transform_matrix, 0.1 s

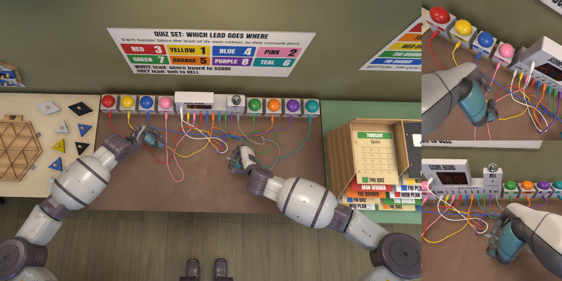R 723 -100 90, -5 47 -88, 92 -32 -22, 0, tips 25 45 133, 27 71 135, 9 56 78. L 803 208 107, -9 -76 -64, -68 -42 60, 10, tips 24 -36 133, 26 -80 135, 9 -55 93. Base. Camera 558 -4 1236, 22 0 -98, 2 -100 1
right matrix: 0.381 0.923 -0.046 0.723 0.823 -0.317 0.471 -0.100 0.420 -0.217 -0.881 0.090; gripper: 0.000; thumb: 0.025 0.045 0.133; index: 0.027 0.071 0.135; middle: 0.009 0.056 0.078
left matrix: 0.726 -0.681 -0.094 0.803 -0.491 -0.418 -0.764 0.208 0.481 0.601 -0.638 0.107; gripper: 0.010; thumb: 0.024 -0.036 0.133; index: 0.026 -0.080 0.135; middle: 0.009 -0.055 0.093
base: 0.000 0.000 0.000

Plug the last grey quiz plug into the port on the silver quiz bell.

right matrix: 0.527 0.850 -0.016 0.741 0.741 -0.450 0.498 -0.104 0.416 -0.274 -0.867 0.098; thumb: 0.027 0.054 0.129; index: 0.029 0.062 0.130
left matrix: 0.727 -0.680 -0.092 0.803 -0.490 -0.420 -0.764 0.208 0.481 0.601 -0.638 0.107; gripper: 0.011; index: 0.025 -0.080 0.136
